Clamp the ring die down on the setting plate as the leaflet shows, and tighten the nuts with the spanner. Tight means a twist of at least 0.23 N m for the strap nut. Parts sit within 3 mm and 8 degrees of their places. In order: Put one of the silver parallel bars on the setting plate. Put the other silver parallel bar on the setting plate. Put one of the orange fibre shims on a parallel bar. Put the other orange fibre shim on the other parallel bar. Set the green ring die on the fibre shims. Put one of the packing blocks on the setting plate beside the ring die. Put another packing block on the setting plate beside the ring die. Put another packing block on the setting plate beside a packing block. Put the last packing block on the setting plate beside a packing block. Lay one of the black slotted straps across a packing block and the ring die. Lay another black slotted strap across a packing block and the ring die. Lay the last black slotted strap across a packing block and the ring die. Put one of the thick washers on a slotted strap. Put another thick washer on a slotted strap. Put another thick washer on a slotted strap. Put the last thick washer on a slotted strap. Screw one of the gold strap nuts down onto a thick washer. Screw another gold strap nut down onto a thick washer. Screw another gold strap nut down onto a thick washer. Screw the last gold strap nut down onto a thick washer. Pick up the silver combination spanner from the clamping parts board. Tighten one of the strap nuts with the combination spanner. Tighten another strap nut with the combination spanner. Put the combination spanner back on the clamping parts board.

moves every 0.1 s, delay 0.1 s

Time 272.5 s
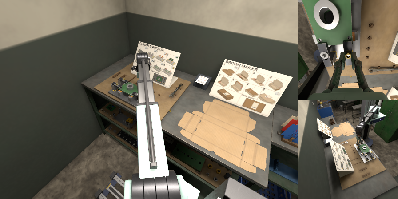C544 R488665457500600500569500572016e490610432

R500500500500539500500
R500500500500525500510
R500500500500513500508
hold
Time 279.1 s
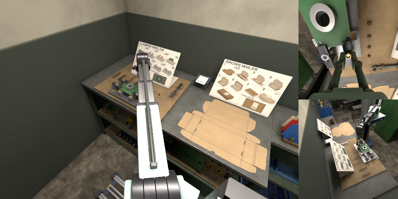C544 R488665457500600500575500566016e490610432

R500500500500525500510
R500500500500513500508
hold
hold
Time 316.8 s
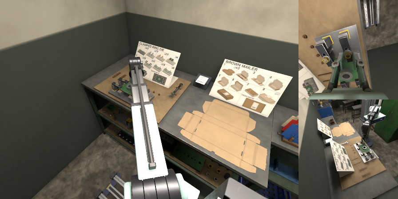C544 R477664441500600500432500427024e481610416

R500500500500422500500
R500500500500422500500
R500500500500424500500
R500500500500433500500
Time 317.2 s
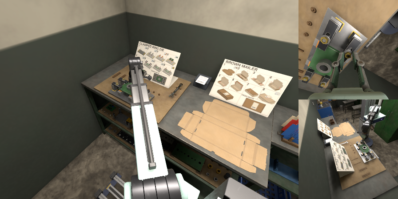C544 R477664441500600500514500401024e481610416

R500500500500445500500
R500500500500461500500
R500500500500475500488
hold
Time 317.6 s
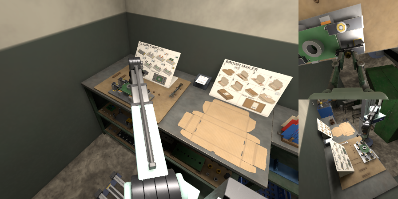C544 R477664441500600500573500432024e481610416

R500500500500495500500
hold
hold
hold
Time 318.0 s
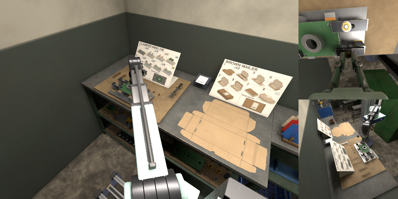C544 R477664441500600500580500441016e481610416

R500500500500500500494
hold
hold
R500500500500525500500
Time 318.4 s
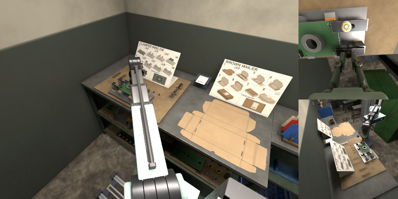C544 R477664441500600500580500441016e481610416

R500500500500550500500
R500500500500569500500
R500500500500575500500
R501500500500577500500
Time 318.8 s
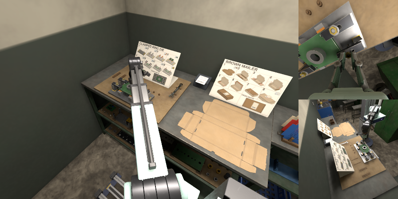C544 R477664441500600500538500408016e481610416

R501500500500577500500
R501500499500577500500
R501500499500578500500
R501500499500578500500
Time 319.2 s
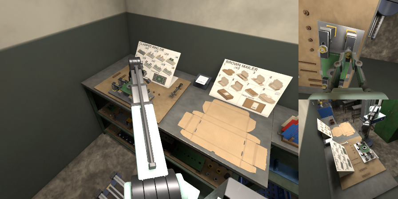C544 R477664441500600500453500412016e481610416

R500500499500578500500
R500500499499578500500
R500500499499578500500
R500500499500578500500
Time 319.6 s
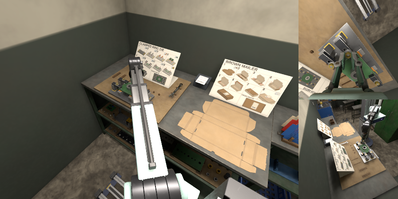C544 R477664441500600500402500482016e481610416

R500500499500578500500
R500500499500578500500
R500500499500578500500
R500500499500578500500
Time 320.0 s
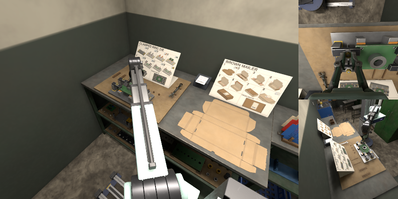C544 R477664441500600500424500565016e481610416

R499500499500578500500
R499500499500577500500
R499500499500577500500
R499500499500578500500
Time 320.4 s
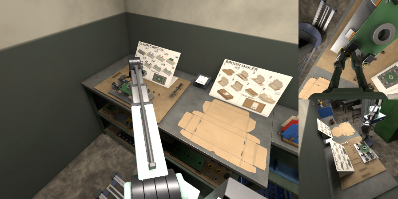C544 R477664441501600500503500600016e481610416

R499500499500576500500
R499500500500567500500
R499500500500555500500
R499500500500539500500
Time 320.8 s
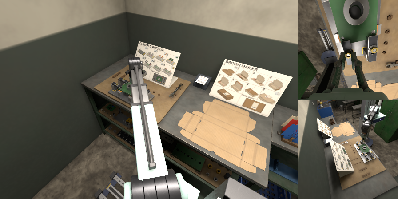C544 R477664441500600500576500565016e481610417

R500500500501525500510
R500500500501513500508
hold
R500500500
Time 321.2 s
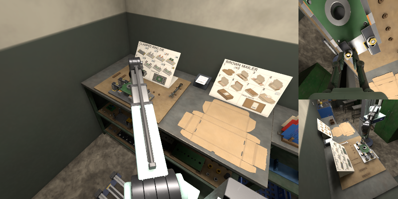C544 R477664441500600500591500541025e481610416

hold
hold
R500500500500475500500
R500500500499450500500
R500500500499432500500
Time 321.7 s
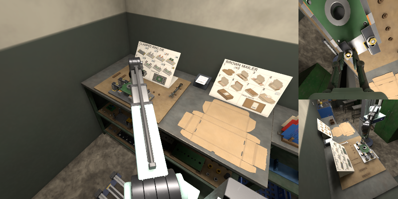C544 R477664441500600500589500545024e481610416

R500500500500425500500
R500500500500423500500
R500500500500422500500
R500500500500422500500
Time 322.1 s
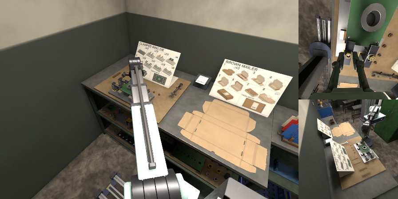C544 R477664441500600500529500596024e481610416

R500500500500422500500
R500500500500422500500
R500500500500422500500
R500500500499422500500
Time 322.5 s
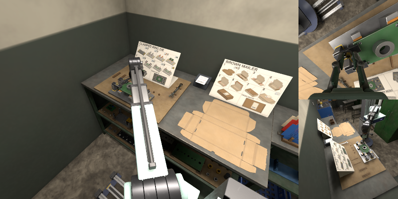C544 R477664441500600500443500582024e481610416

R500500500499423500500
R500500500500423500500
R500500500500422500500
R500500500500422500500
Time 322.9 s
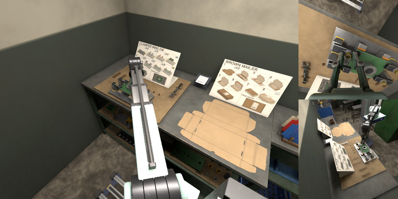C544 R477664441500600500400500508024e481610416

R500500500500422500500
R500500500500422500500
R500500500500422500500
R500500500500422500500
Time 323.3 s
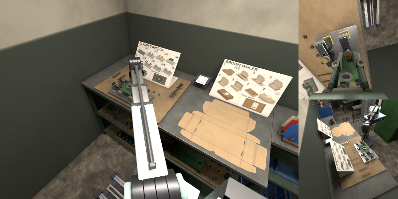C544 R477664441500600500432500427024e481610416

R500500500500422500500
R500500500500422500500
R500500500500424500500
R500500500500433500500
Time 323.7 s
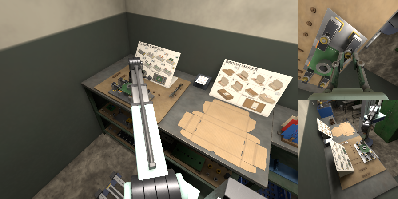C544 R477664441500600500515500401024e481610416

R500500500500445500500
R500500500500462500500
R500500500500476500487
R500500500500487500500
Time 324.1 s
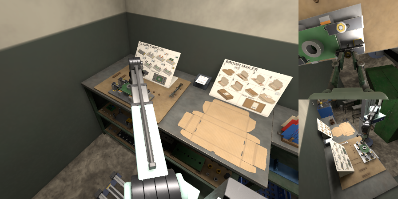C544 R477664441500600500573500432024e481610416

hold
hold
hold
hold
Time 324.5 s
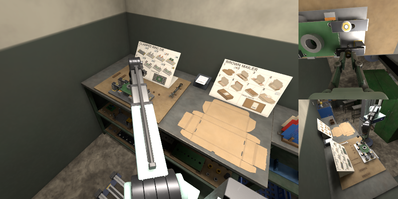C544 R477664441500600500581500441016e481610416

R500500500500500500494
hold
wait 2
R500500500500525500500
R500500500500550500500
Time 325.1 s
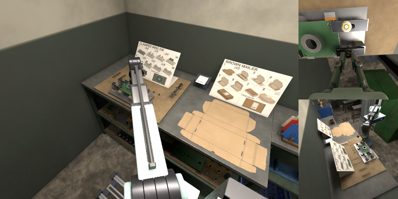C544 R477664441500600500581500441016e481610416

R500500500500569500500
R500500500500575500500
R501500500500577500500
R501500499500577500500
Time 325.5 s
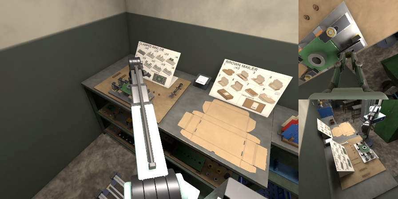C544 R477664441500600500528500404016e481610416

R501500499500578500500
R501500499500578500500
R500500499500578500500
R500500499500578500500
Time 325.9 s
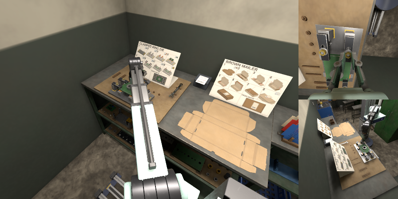C544 R477665441500600500443500418016e481610416

R500500499499578500500
R500500499499578500500
R500500499499578500500
R500500499500578500500
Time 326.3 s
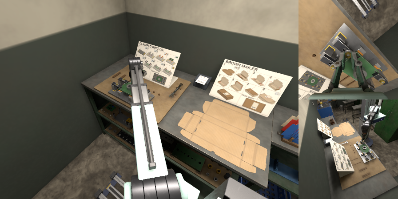C544 R477665441500600500400500493016e481610416

R500500499500578500500
R500500499500577500500
R500500499500577500500
R499500499500578500500
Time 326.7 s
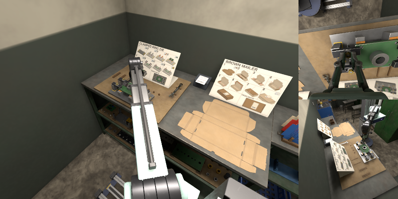C544 R477665441500600500432500573016e481610416

R499500499500578500500
R499500499500578500500
R499500499500578500500
R499500499500576500500
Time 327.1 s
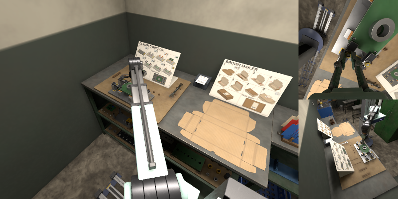C544 R477665441500600500514500599016e481610416

R499500500500567500500
R499500500500555500500
R499500500500539500500
R500500500500525500510
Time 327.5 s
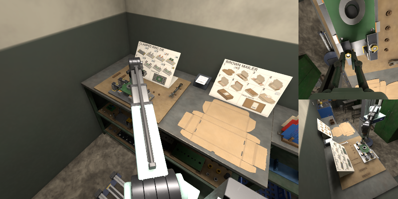C544 R477665441500600500580500559016e481610417

R500500500500513500508
hold
R500500500
hold
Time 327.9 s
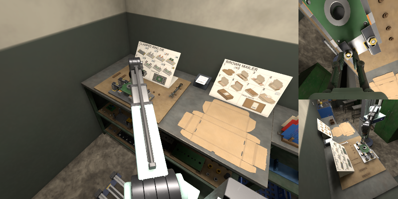C544 R477665441500600500592500540024e481610417

hold
R500500500500475500500
R500500500500450500500
R500500500500431500500
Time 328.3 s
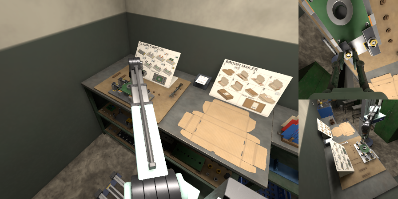C544 R477665441500600500586500552024e481610417

R500500500500425501500
R500500500500423501500
R500500500500423500500
R500500500500422500500
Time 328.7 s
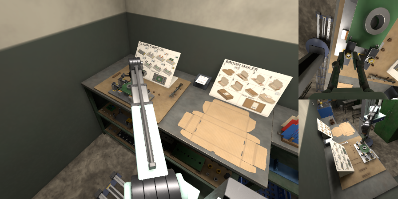C544 R477665441500600500518500598024e481610416

R500500500500422500500
R500500500500422500500
R500500500500422500500
R500500500500422500500
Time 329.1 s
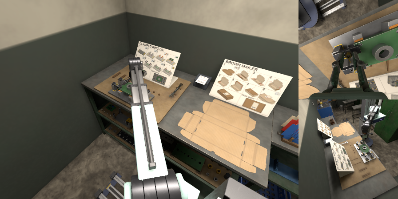C544 R477665441500600500434500575024e481610416

R500500500500422500500
R500500500500422500500
R500500500500423500500
R500500500500423500500
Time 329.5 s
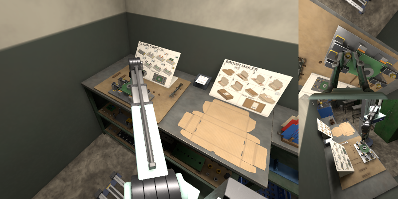C544 R477665441500600500400500496024e481610416

R500500500500422500500
R500500500500422500500
R500500500500422500500
R500500500500422500500
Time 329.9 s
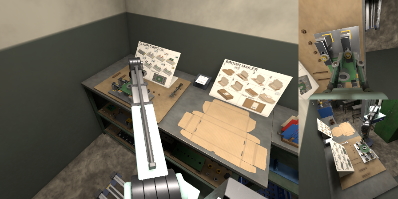C544 R477665441500600500440500420024e481610416

R500500500500422500500
R500500500500422500500
R500500500500424500500
R500500500500433500500
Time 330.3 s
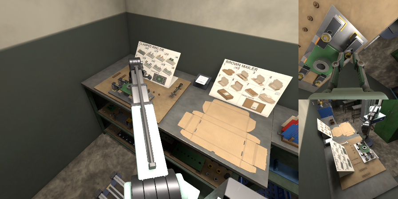C544 R477665441500600500525500403024e481610416

R500500500500445500500
R500500500500462500500
R500500500500475500487
hold
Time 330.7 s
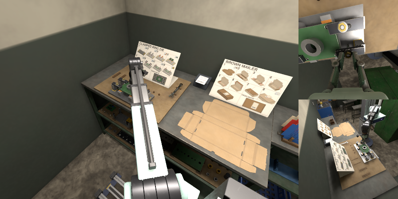C544 R477665441500600500576500434024e481610417

hold
hold
hold
hold
R500500500500500500494
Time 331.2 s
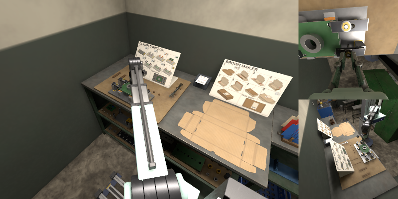C544 R477665441500600500580500440016e481610417

hold
hold
R500500500500524500500
R500500500500549500500
